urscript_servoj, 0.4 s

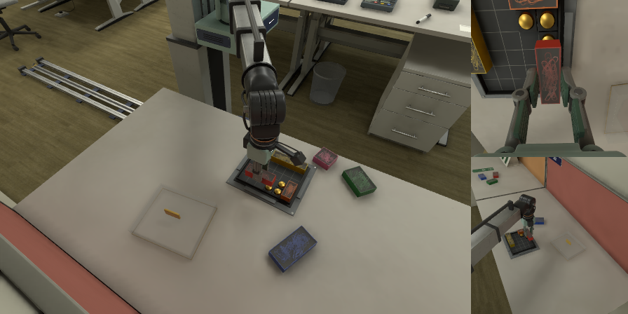R joints 54 90 140 140 0 -90 -55, 481 -601 76, 0 0 -100, 0 -100 0, 26. Torso joints 650. Camera 642 -978 648, -34 53 -78, 86 52 -2
servoj([0.9502, 1.5669, 0.140, 0.140, 0.0061, -1.5684, -0.9546])
rq_move(187)
set_torso([0.650])

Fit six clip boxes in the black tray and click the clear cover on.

servoj([0.9766, 1.5558, 0.133, 0.133, 0.0013, -1.5620, -0.9776])
rq_move(202)
